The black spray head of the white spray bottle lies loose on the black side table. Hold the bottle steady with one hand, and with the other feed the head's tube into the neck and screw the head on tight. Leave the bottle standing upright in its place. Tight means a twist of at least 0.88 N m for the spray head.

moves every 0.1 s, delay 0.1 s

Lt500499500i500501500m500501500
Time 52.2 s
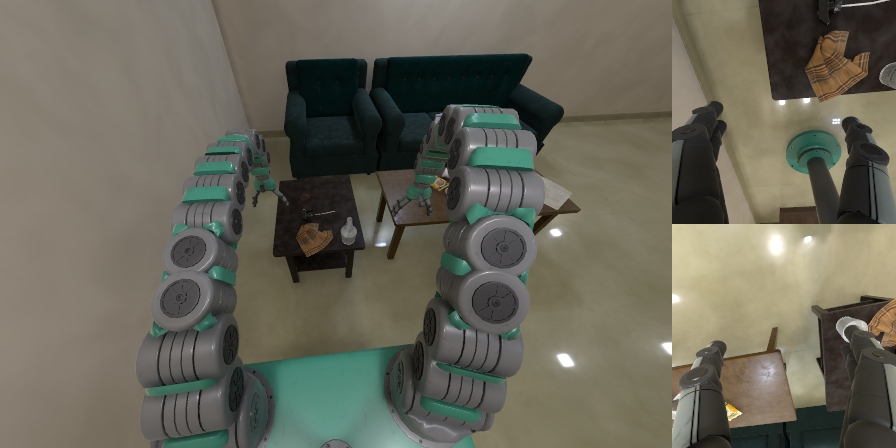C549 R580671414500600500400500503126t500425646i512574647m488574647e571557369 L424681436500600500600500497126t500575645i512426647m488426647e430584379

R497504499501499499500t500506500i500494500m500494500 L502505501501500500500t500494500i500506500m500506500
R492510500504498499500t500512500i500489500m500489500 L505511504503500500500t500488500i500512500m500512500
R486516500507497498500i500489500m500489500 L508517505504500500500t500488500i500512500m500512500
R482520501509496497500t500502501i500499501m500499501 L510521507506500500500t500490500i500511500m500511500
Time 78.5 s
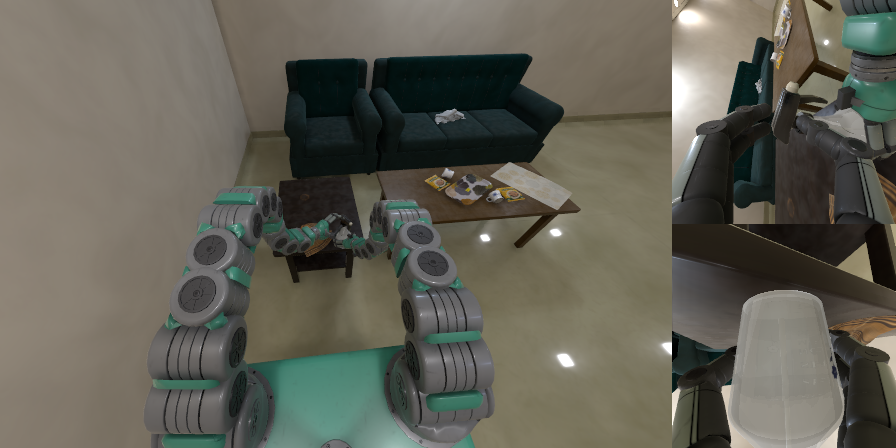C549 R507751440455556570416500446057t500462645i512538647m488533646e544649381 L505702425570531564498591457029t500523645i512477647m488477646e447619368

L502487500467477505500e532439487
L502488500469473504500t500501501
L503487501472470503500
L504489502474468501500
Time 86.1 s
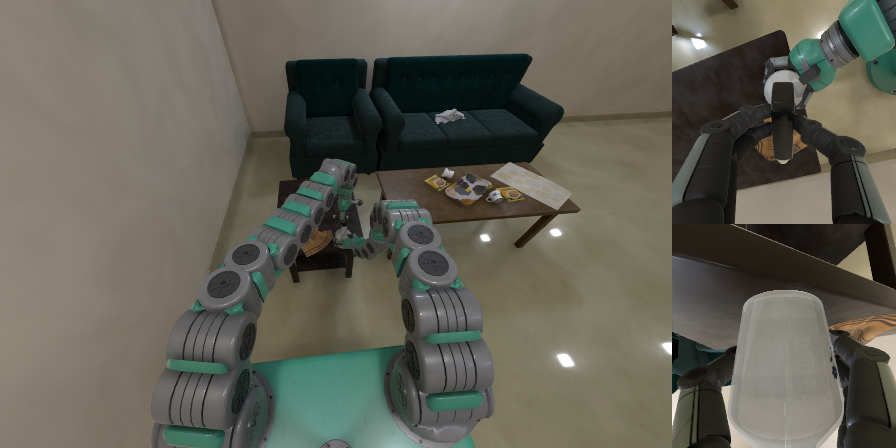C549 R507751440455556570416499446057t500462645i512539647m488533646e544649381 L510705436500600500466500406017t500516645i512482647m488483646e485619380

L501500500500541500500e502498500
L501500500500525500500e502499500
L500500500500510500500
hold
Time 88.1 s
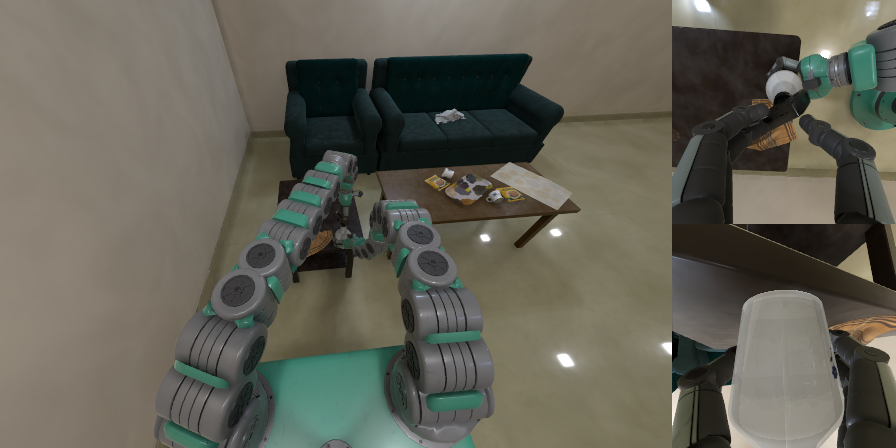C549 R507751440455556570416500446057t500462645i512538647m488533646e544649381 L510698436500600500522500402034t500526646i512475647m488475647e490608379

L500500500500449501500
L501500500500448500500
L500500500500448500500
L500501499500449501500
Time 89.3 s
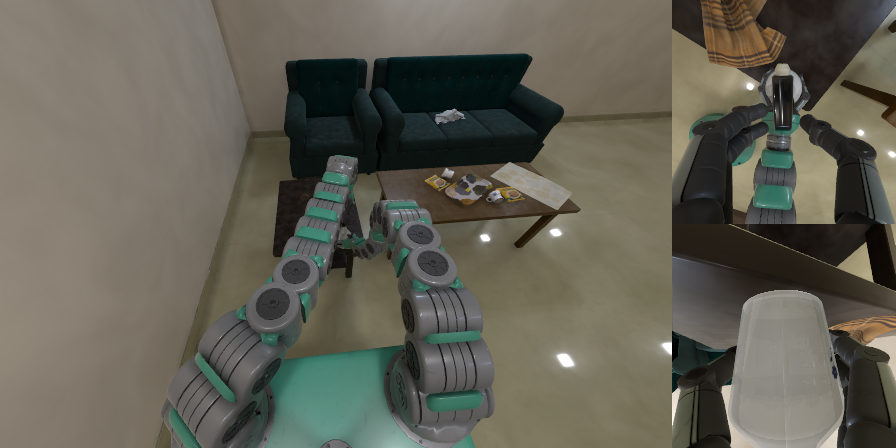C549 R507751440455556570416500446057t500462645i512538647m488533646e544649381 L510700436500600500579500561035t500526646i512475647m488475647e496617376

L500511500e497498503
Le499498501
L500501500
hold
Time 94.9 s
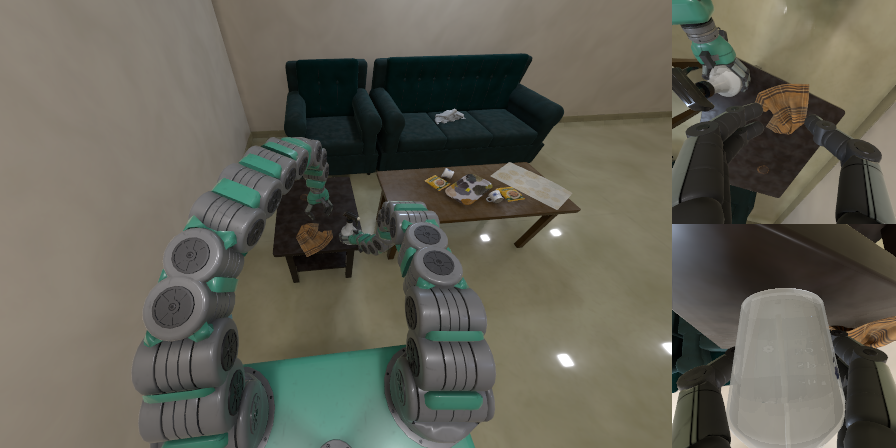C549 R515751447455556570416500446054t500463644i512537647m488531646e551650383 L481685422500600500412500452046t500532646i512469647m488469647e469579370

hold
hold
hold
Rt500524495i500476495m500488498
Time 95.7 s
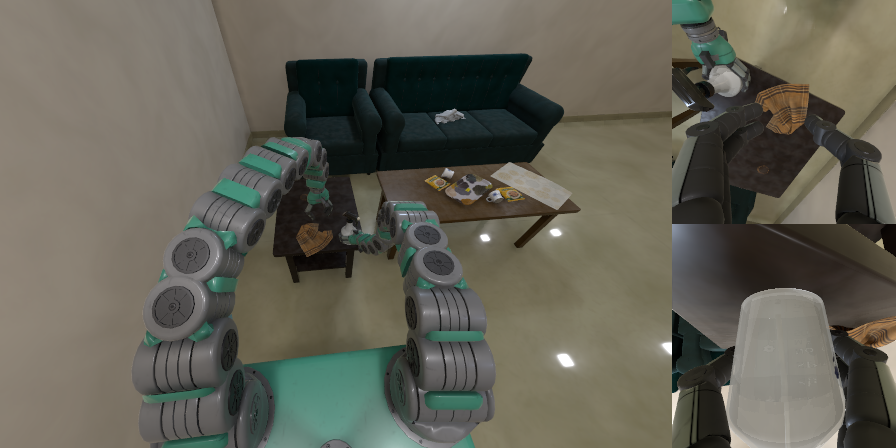C549 R515751446455556570416500446062t500459646i512539648m488537647e551650383 L481685422500600500412500452046t500532646i512469647m488469647e469579370

Rt500483498i500515498m500518498
R500501500t500493499i500506499m500506499
Rt500499500
Rt500502500i500499500m500498500
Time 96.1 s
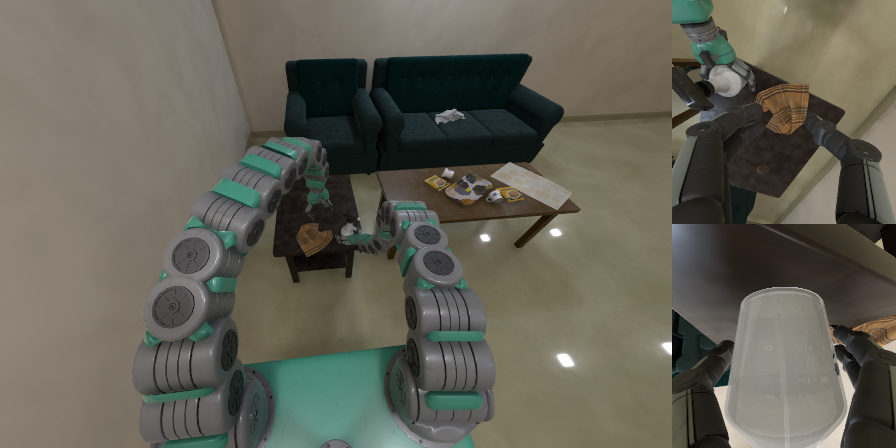C549 R515751446455556570416500446109t500436645i512562647m488563646e551650383 L481685422500600500412500452046t500532646i512469647m488469647e469579370

R501499499i500499500m500498500
R504494493
R509489486
R514482477
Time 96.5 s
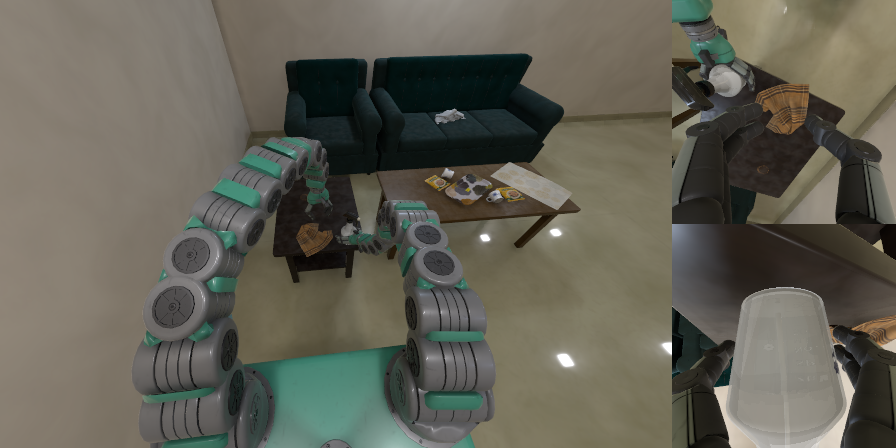C549 R516750445455556570416500446106t500438645i512561647m488561646e552649383 L481685422500600500412500452046t500532646i512469647m488469647e469579370

R518476473
R521473469
R521473466
R521472467
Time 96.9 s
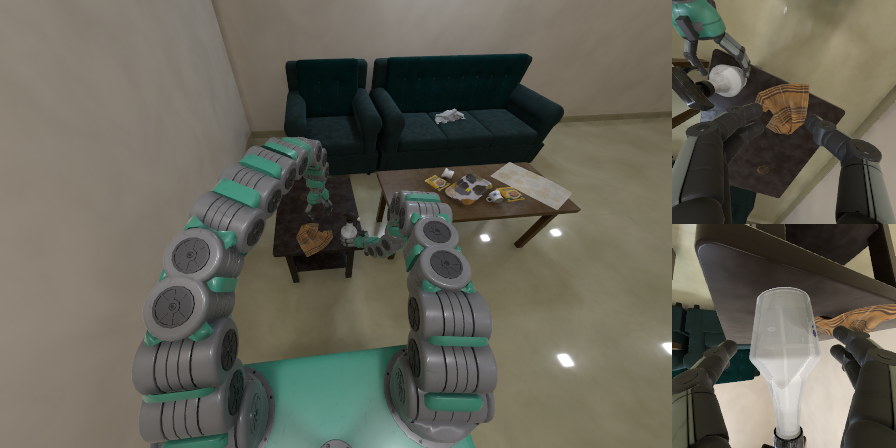C549 R523741434456556570416501446106t500438645i512561647m488561646e559639380 L481685422500600500412500452046t500532646i512469647m488469647e469579370

R520475469
R517478475e528480488
R512484480e523486490
R507491490
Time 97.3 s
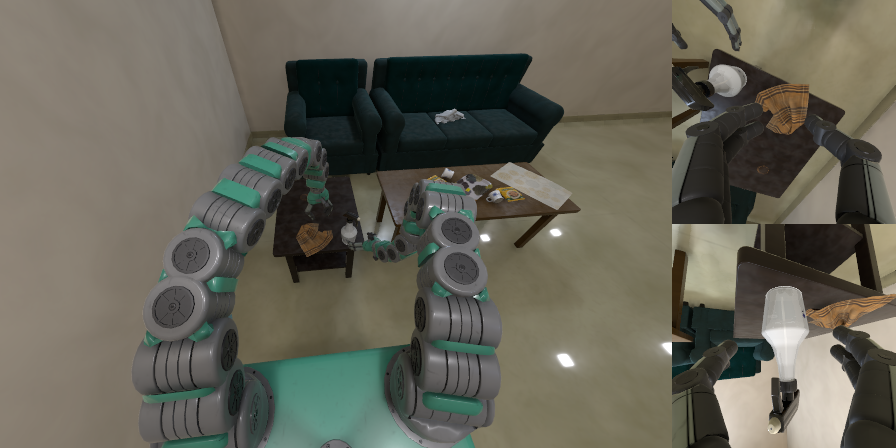C549 R531731421456556570416501446106t500438645i512561647m488561646e570628374 L481685422500600500412500452046t500532646i512469647m488469647e469579370

hold
hold
hold
hold
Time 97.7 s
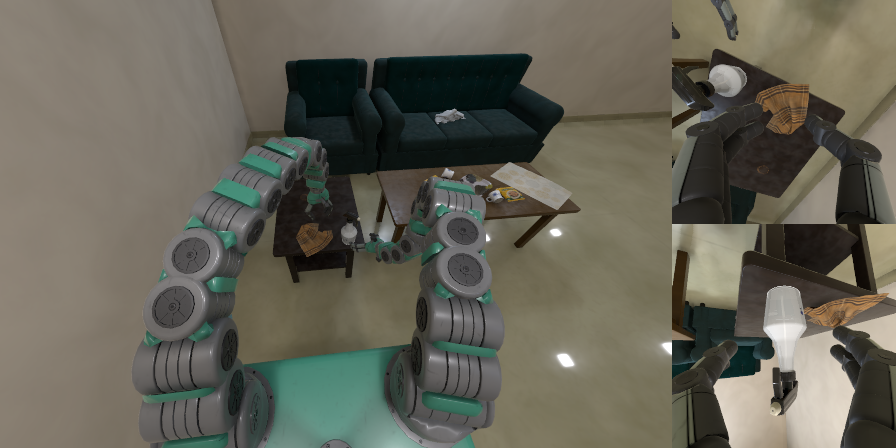C549 R533728419455556570416500446106t500438645i512561647m488561646e574627373 L481685422500600500412500452046t500532646i512469647m488469647e469579370

hold
hold
hold
hold
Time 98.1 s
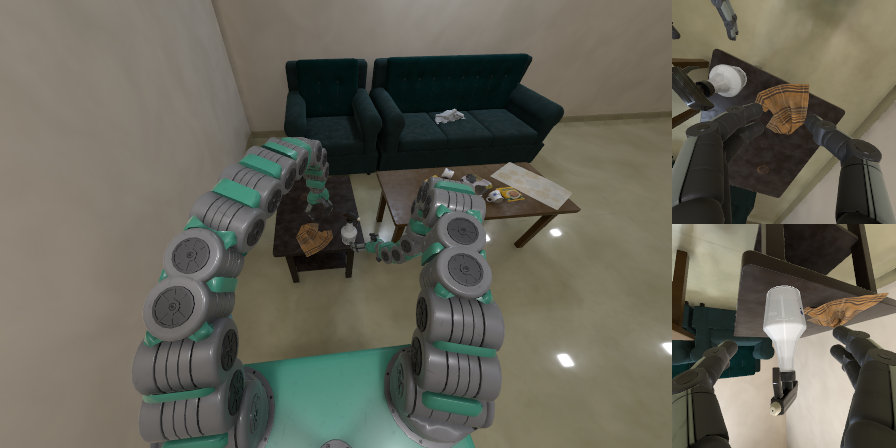C549 R533728419455556570416500446106t500438645i512561647m488561646e574627373 L481685422500600500412500452046t500532646i512469647m488469647e469579370

hold
hold
hold
hold
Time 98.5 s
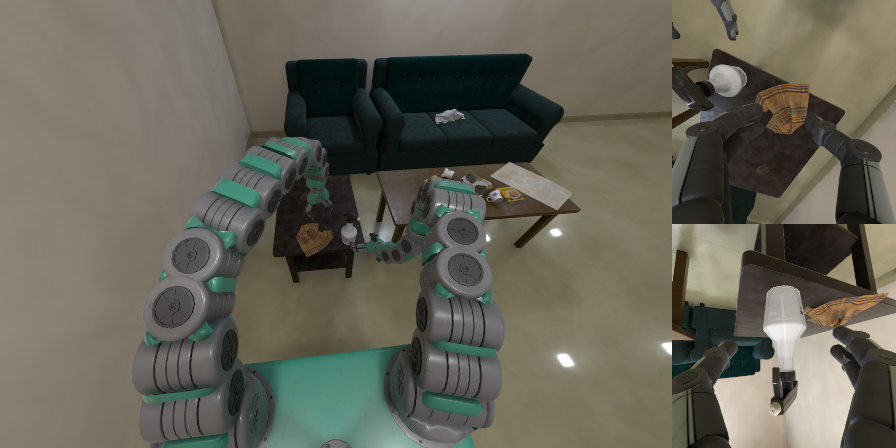C549 R533728419455556570416500446106t500438645i512561647m488561646e574627373 L481685422500600500412500452046t500532646i512469647m488469647e469579370

hold
hold
hold
hold
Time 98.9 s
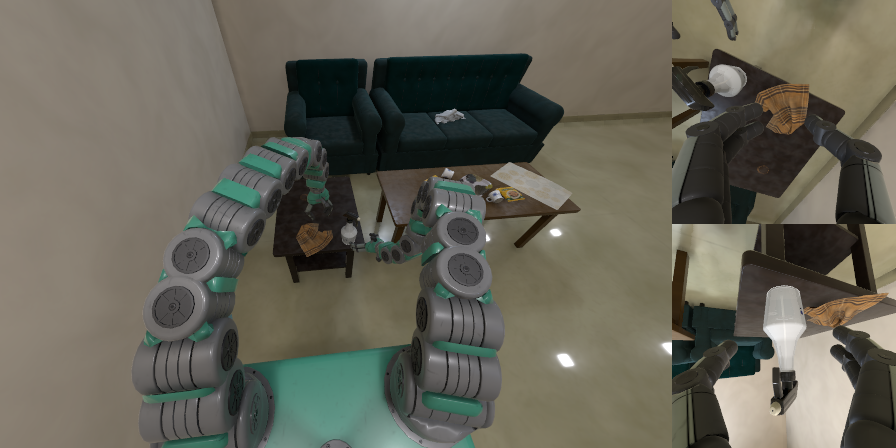C549 R533728419455556570416500446106t500438645i512561647m488561646e574627373 L481685422500600500412500452046t500532646i512469647m488469647e469579370

hold
hold
hold
hold
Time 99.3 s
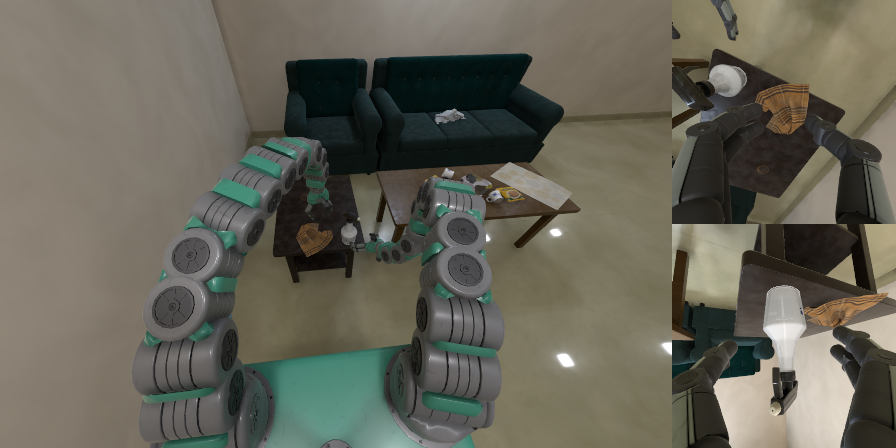C549 R533728419455556570416500446106t500438645i512561647m488561646e574627373 L481685422500600500412500452046t500532646i512469647m488469647e469579370

hold
hold
hold
hold
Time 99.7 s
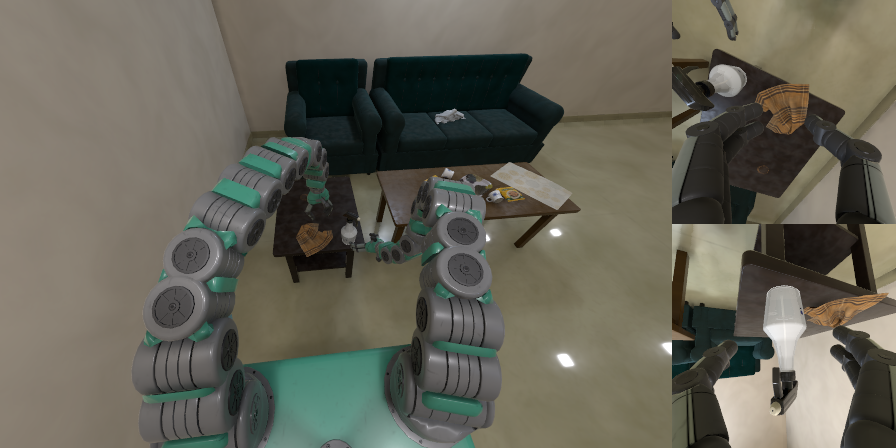C549 R533728419455556570416500446106t500438645i512561647m488561646e574627373 L481685422500600500412500452046t500532646i512469647m488469647e469579370

done
